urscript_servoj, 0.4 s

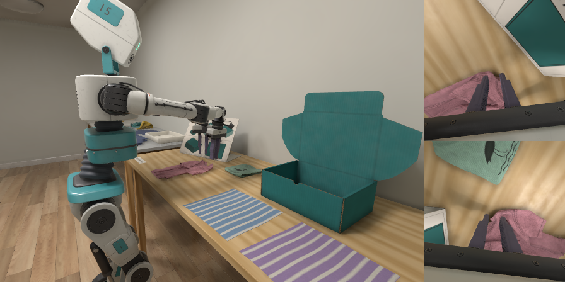R joints 79 4 -82 47 -96 89 114, 567 -38 69, -9 7 -99, -95 -31 6, 26. L joints 78 13 -81 55 -96 89 115, 568 89 71, -8 -8 -99, 96 -28 -5, 26. Torso joints 374. Base. Camera -85 -1043 405, 53 83 -20, 84 -54 0
servoj([1.3815, 0.0738, -1.4351, 0.8212, -1.6764, 1.5480, 1.9893]) # right
rq_move(203) # right
servoj([1.3671, 0.2307, -1.4126, 0.9639, -1.6831, 1.5560, 2.0047]) # left
rq_move(202) # left
set_torso([0.374])
set_base([0.000, 0.000, 0.0000])

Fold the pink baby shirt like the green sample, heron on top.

servoj([1.4118, 0.1826, -1.4534, 1.0620, -1.7015, 1.5632, 1.8848]) # right
servoj([1.4027, 0.3131, -1.4301, 1.1488, -1.7035, 1.5806, 1.8649]) # left
